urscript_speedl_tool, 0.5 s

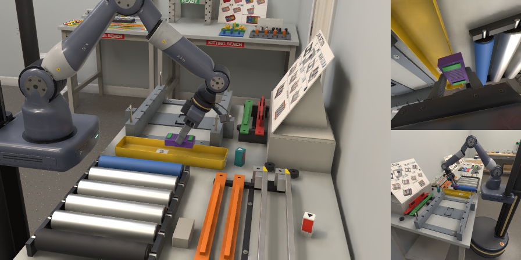R -27 560 1178, -46 88 8, -18 0 -98, 49. Base. Camera 666, 1 42 91, 100 -3 0

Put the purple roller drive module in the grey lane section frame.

speedl(in_tool([-0.030, -0.259, 0.034, -0.62, 0.01, -1.17]), a=5)
rq_move(163)
set_base([0.000, 0.000, 0.000])
